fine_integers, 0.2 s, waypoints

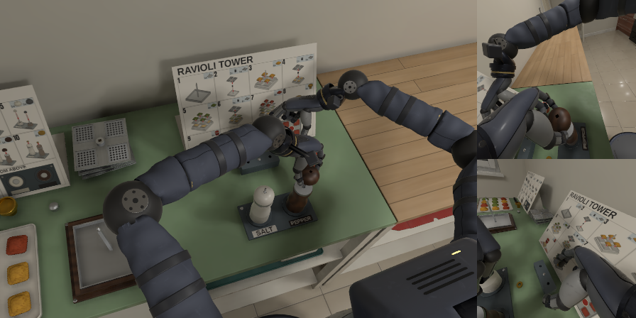R 601 -131 152, -30 35 -89, 76 64 -1, 64, tips 15 7 124, 24 86 125, 7 86 125, -10 40 66, -21 40 60. L 449 -118 196, -32 -11 -94, -37 93 1, 30, tips 14 -15 124, 15 -76 125, 6 -45 63, -10 -43 56, -22 -42 51. Base. Camera 98 266 1015, 46 -24 -85, -35 -93 7
60122,-13115,15163,-11384,-24444,-2684,6417,1526,704,12423,2352,8606,12520,660,8636,12533,-984,4011,6624,-2112,3953,5961,44852,-11759,19588,5332,-27480,734,3003,1446,-1534,12446,1468,-7608,12500,610,-4466,6294,-977,-4319,5575,-2200,-4173,5073,0,0,0

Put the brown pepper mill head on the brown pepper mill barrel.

60143,-13078,15216,-11385,-24463,-2695,6431,1522,707,12426,2350,8625,12520,664,8641,12536,-989,4008,6591,-2171,3954,5889,44885,-11775,19066,5369,-27478,741,1461,1518,-3126,12237,1629,-6141,12248,610,-4468,6285,-985,-4335,5543,-2136,-4090,5155,4,0,0
